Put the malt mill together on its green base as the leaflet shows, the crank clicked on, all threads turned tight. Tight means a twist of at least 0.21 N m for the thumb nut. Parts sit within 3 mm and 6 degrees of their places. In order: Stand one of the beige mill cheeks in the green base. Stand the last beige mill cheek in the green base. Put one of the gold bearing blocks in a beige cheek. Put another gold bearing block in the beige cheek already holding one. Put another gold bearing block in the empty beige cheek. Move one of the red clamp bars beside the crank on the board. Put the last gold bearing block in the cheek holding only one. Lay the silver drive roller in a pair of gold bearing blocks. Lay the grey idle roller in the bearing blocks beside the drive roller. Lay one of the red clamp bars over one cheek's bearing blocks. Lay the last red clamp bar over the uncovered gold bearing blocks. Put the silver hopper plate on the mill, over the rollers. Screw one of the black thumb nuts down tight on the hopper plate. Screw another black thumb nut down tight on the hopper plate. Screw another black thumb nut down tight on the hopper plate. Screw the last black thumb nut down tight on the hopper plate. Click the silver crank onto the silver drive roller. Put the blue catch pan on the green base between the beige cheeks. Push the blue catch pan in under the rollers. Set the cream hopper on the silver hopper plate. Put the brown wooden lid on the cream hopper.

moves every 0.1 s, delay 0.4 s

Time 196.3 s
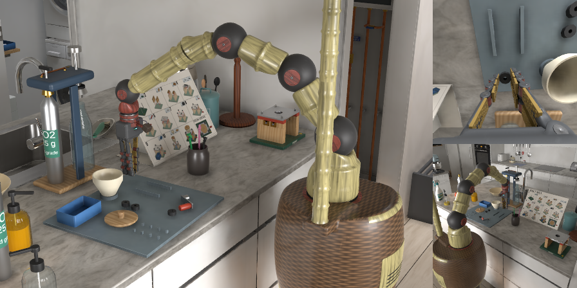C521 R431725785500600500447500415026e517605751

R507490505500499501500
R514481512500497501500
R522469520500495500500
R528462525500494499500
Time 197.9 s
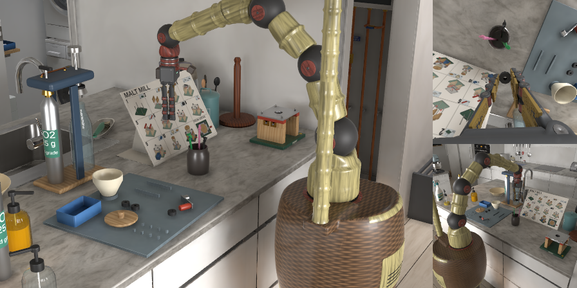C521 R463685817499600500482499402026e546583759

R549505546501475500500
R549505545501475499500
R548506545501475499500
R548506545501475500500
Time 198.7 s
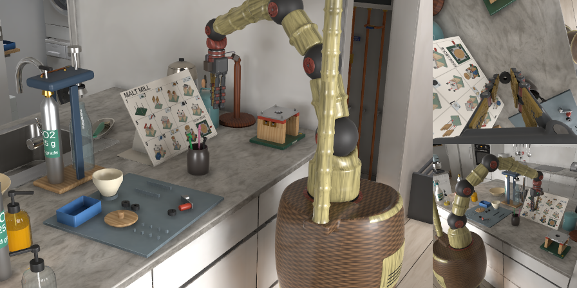C521 R504688857500600499551499414026e561585776

R547506544501479500500
R547506543501480500500
R546506542502482500500
R544506540502484500500
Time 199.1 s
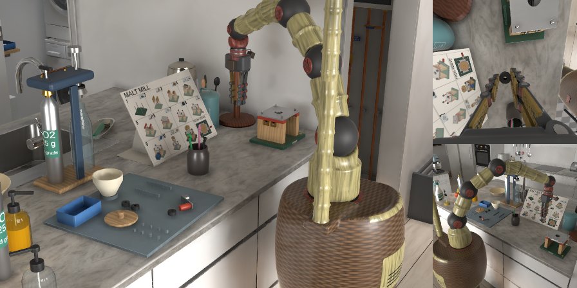C521 R527691879500600499581500441026e567591787

R539505536501487500500
R534505531501489499500
R527505525501492499500
R521506519501495500500
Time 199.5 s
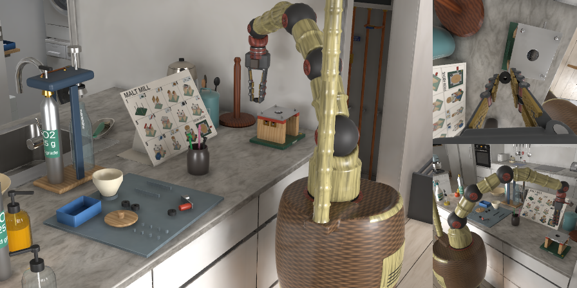C521 R547695898500600499594500467026e575600800

R513506511501497500500
R508506505501498500500
R503503501
R501500499
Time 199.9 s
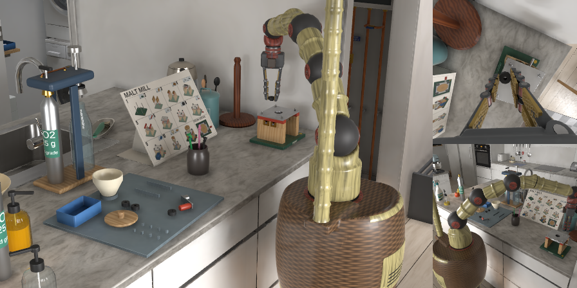C521 R562698913500600499599500483026e580610811

hold
hold
hold
hold
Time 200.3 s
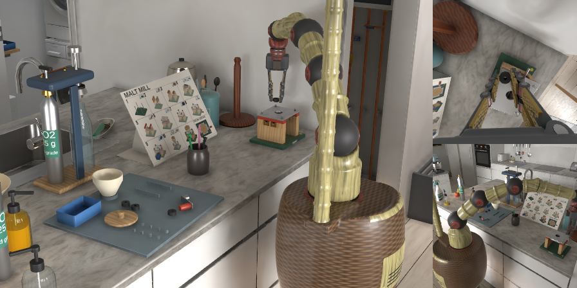C521 R566701917500600500599500486026e582614814

R499498496
hold
R499498497
hold
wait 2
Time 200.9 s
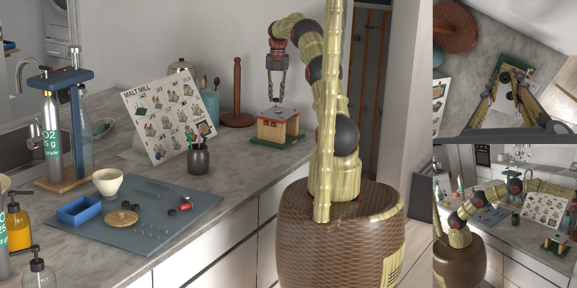C521 R566701917500600500599500486026e582614814

R501499498
R501501497
R501502497
R501503497
R501503498
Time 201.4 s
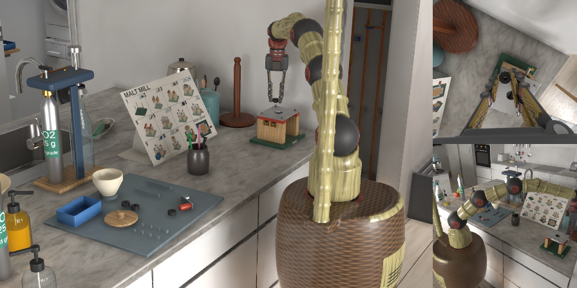C521 R566701916500600500599500486026e582614813

R501503498
R500503498
R500503498
R500504498
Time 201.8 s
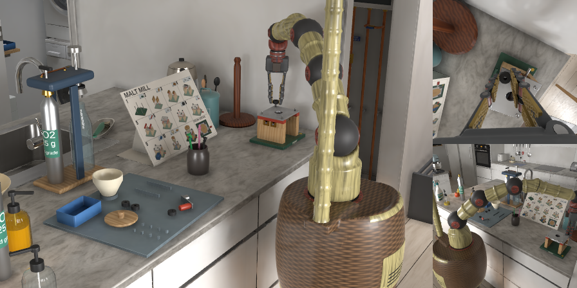C521 R566703916500600500599500486026e582614813

hold
hold
R501503498
R500501498
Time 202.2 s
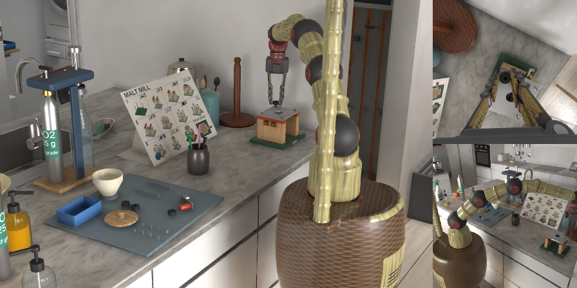C521 R566704916500600500599500486026e582614814

R500499498
hold
hold
R500499497
R501499497
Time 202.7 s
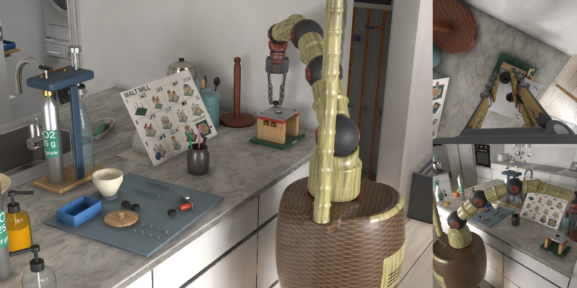C521 R566704916500600500599500486026e582615814

hold
hold
R501498499
hold
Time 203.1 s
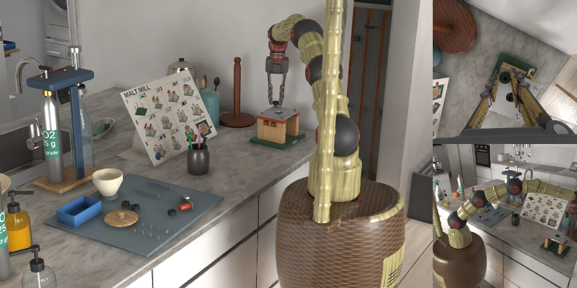C521 R566704916500600500599500486026e582614814

hold
hold
R500498499
hold
R500499498
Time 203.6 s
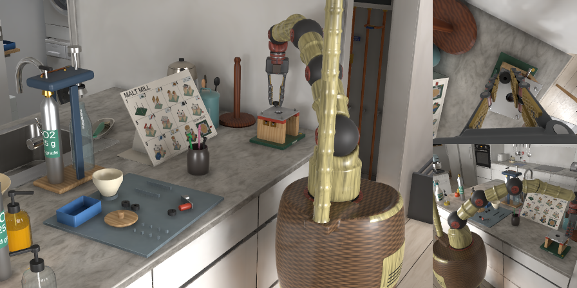C521 R566704916500600500599500486026e582614814

R501500498
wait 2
R501498498500524499500
R501498498500549499500
R501498498500559500500
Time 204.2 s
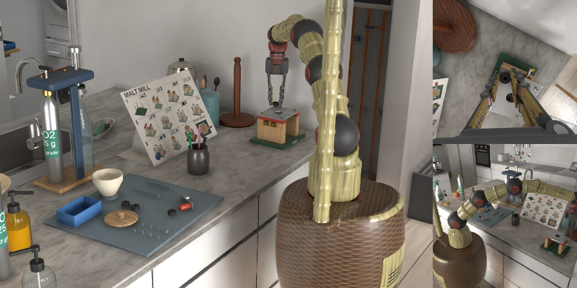C521 R566705916500600500599500486026e582614814

R501498498500560499500
R501498498500560499500
R501498498500560500500
R501498497500560500500
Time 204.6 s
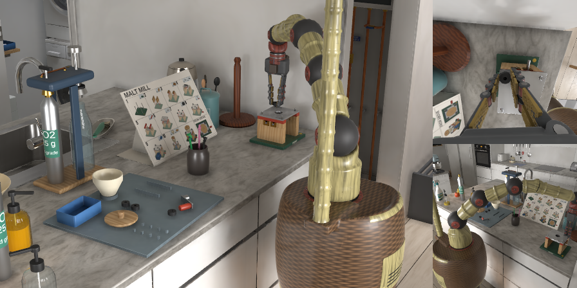C521 R566705916500600500589500453026e582614814

R501498497499560499500
R501498497499559500500
R501498497500559500500
R501498497500560500500
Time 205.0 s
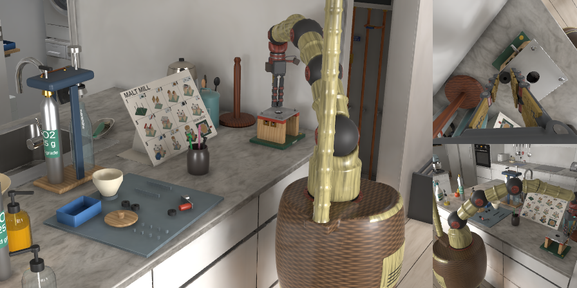C521 R566705916500600501509501400026e582614813

R500498497499560500500
R500498497499560500500
R500498497500560500500
R500498497500559500500
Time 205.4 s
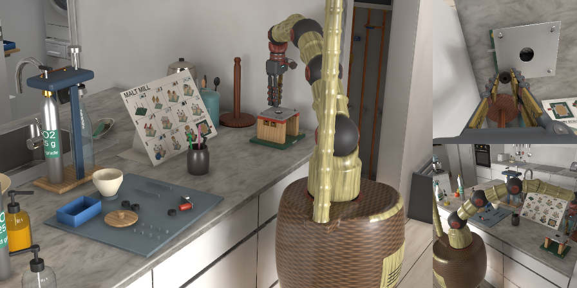C521 R566705916500600501429500429026e582614813

R500498497500559500500
R499498497500560500500
R499498497500560500500
R499498498500560500500
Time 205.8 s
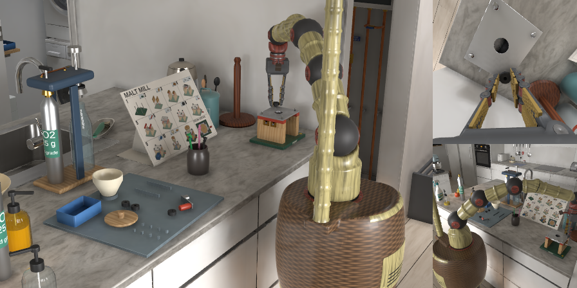C521 R566705916500600501401500510026e582614813

R499497498500560500500
R499497498500559500500
R499497498500559500500
R500497499500560500500
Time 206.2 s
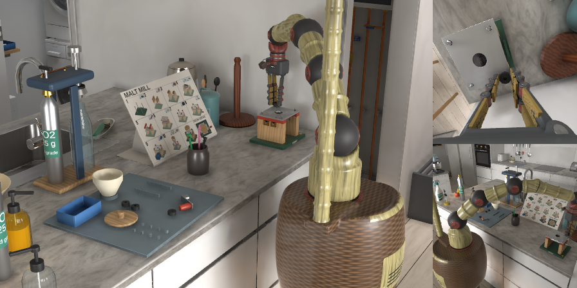C521 R566705916500600500436500576026e582614813

R500497499500560500500
R500497499500560500500
R500497499500556500510
R500497499500535500500
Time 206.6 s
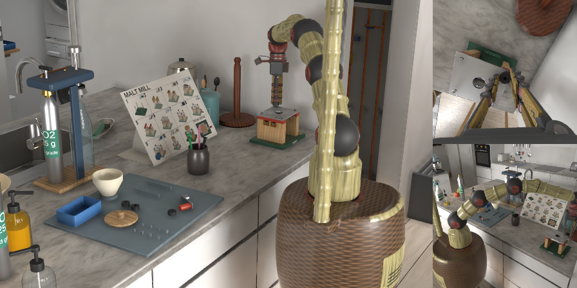C521 R566705916500600500529500596026e582614813

R500497499500513500500
hold
hold
hold
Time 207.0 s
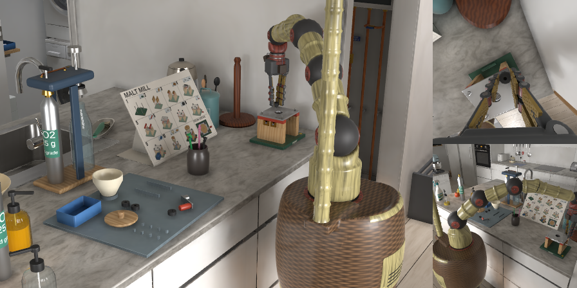C521 R566705916500600500590500544026e582614813

R501499497500496500500
R501498497500475500500
R501498498500453500500
R500498498500442500500
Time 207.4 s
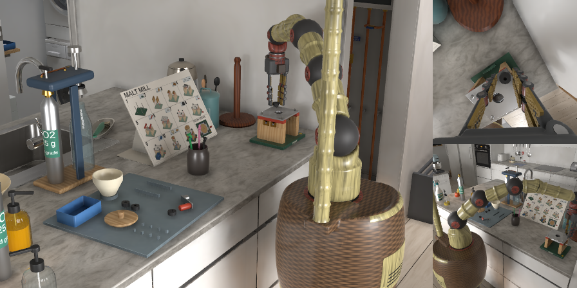C521 R566705916500600500592500540036e582614814

R500498498500440501500
R500498498500440501500
R501497498500440500500
R500498498500440500500
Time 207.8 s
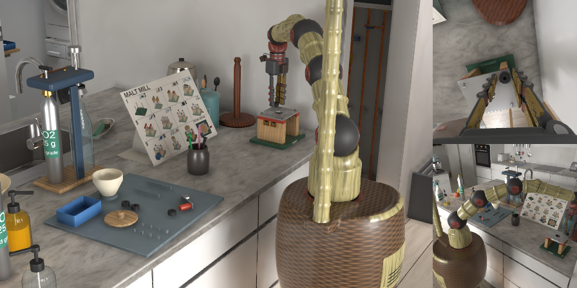C521 R566705916501600500564500577036e582614814

R500498498500440500500
R500498498500440500500
R501498498500440501500
R501498498500440501500
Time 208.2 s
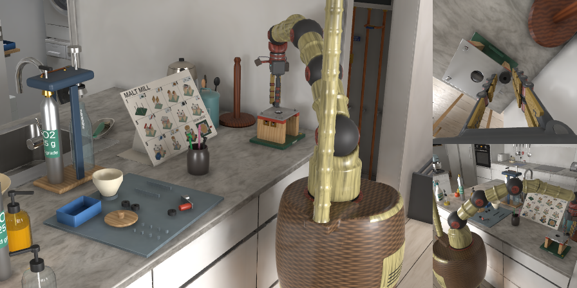C521 R566705916500600500481500598036e582614814

R501498498500441500500
R500498498500441500500
R499498498500440500500
R500498498500440500500
